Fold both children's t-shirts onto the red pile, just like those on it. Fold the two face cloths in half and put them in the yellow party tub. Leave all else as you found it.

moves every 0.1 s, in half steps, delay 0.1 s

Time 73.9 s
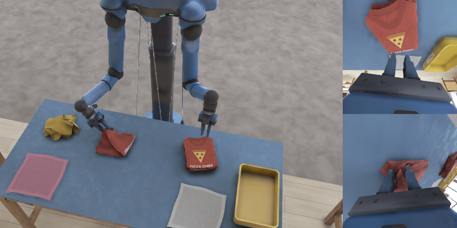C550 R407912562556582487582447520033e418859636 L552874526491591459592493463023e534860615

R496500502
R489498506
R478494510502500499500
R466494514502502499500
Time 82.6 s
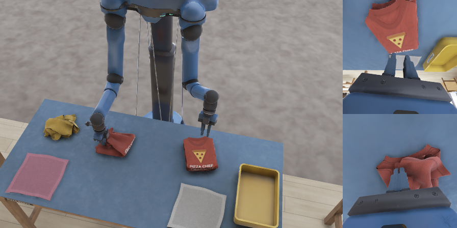C550 R403916540501600500531500595003e419855618 L552874526491591459592493463023e534860615

R487476489508500493500
R481482483511500492500
R477490474515500490500
R473496471517500489500
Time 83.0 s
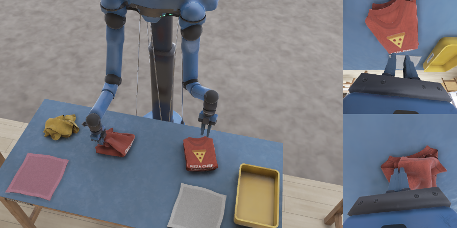C550 R401912537505600506530493595003e417852612 L552874526491591459592493463023e534860616

R475502475518500490500
R481508478517500493500
R488512486513500495500
R493512495508500498500
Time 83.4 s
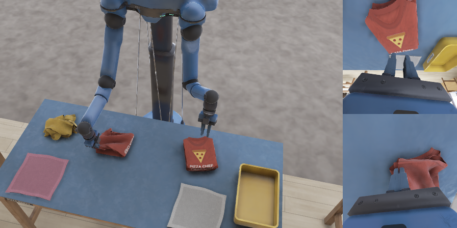C550 R395912532513597519529478593003e410842596 L552874526491591459592492463023e534860616

R496508497504500500500
hold
hold
R501500502
